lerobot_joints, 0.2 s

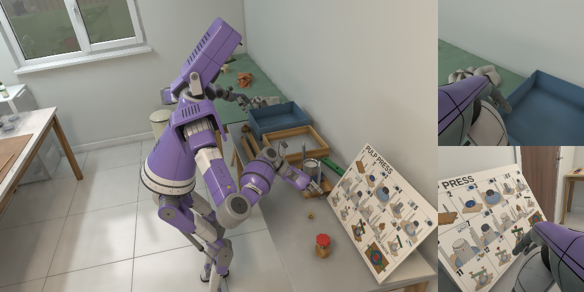R joints 34 61 -35 137 2 -91 136, 455 -281 142, 61 22 -76, 35 -94 0, 55, tips 15 -1 124, 15 94 126, 6 43 74, -10 40 66. L joints -32 56 45 109 62 -31 62, 392 511 129, 50 -42 -76, -64 -77 1, 43, tips 15 -6 124, 15 -85 125, 6 -44 74, -10 -40 66. Torso joints 457. Base. Camera 33 -1211 998, 7 84 -54, 98 -16 -12
{"right_j1.pos": 33.9, "right_j2.pos": 60.8, "right_j3.pos": -35.2, "right_j4.pos": 136.7, "right_j5.pos": 2.3, "right_j6.pos": -90.8, "right_j7.pos": 136.4, "right_grip.pos": 57, "right_thumb_x.pos": 15.0, "right_thumb_y.pos": -0.9, "right_thumb_z.pos": 124.4, "right_index_x.pos": 14.6, "right_index_y.pos": 94.3, "right_index_z.pos": 125.8, "right_middle_x.pos": 6.3, "right_middle_y.pos": 43.2, "right_middle_z.pos": 74.1, "right_ring_x.pos": -9.9, "right_ring_y.pos": 40.3, "right_ring_z.pos": 65.8, "left_j1.pos": -31.6, "left_j2.pos": 56.1, "left_j3.pos": 44.8, "left_j4.pos": 108.8, "left_j5.pos": 62.4, "left_j6.pos": -30.9, "left_j7.pos": 61.5, "left_grip.pos": 45, "left_thumb_x.pos": 15.1, "left_thumb_y.pos": -6.4, "left_thumb_z.pos": 124.2, "left_index_x.pos": 15.4, "left_index_y.pos": -84.8, "left_index_z.pos": 125.1, "left_middle_x.pos": 6.0, "left_middle_y.pos": -43.6, "left_middle_z.pos": 74.2, "left_ring_x.pos": -9.7, "left_ring_y.pos": -40.0, "left_ring_z.pos": 66.3, "t1.pos": 457.0, "forward.pos": 0.0, "left.pos": 0.0, "turn_left.pos": 0.0}

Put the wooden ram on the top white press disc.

{"right_j1.pos": 34.0, "right_j2.pos": 60.8, "right_j3.pos": -35.2, "right_j4.pos": 136.7, "right_j5.pos": 2.3, "right_j6.pos": -90.9, "right_j7.pos": 136.4, "right_grip.pos": 57, "right_thumb_x.pos": 15.0, "right_thumb_y.pos": -0.9, "right_thumb_z.pos": 124.4, "right_index_x.pos": 14.6, "right_index_y.pos": 94.3, "right_index_z.pos": 125.8, "right_middle_x.pos": 6.3, "right_middle_y.pos": 43.2, "right_middle_z.pos": 74.2, "right_ring_x.pos": -9.9, "right_ring_y.pos": 40.3, "right_ring_z.pos": 65.1, "left_j1.pos": -34.8, "left_j2.pos": 54.6, "left_j3.pos": 45.9, "left_j4.pos": 103.2, "left_j5.pos": 90.6, "left_j6.pos": -28.4, "left_j7.pos": 27.4, "left_grip.pos": 30, "left_thumb_x.pos": 15.2, "left_thumb_y.pos": -16.4, "left_thumb_z.pos": 124.2, "left_index_x.pos": 15.4, "left_index_y.pos": -77.8, "left_index_z.pos": 125.1, "left_middle_x.pos": 6.0, "left_middle_y.pos": -43.6, "left_middle_z.pos": 73.2, "left_ring_x.pos": -9.7, "left_ring_y.pos": -40.0, "left_ring_z.pos": 65.3, "t1.pos": 456.9, "forward.pos": 0.0, "left.pos": 0.2, "turn_left.pos": 0.0}
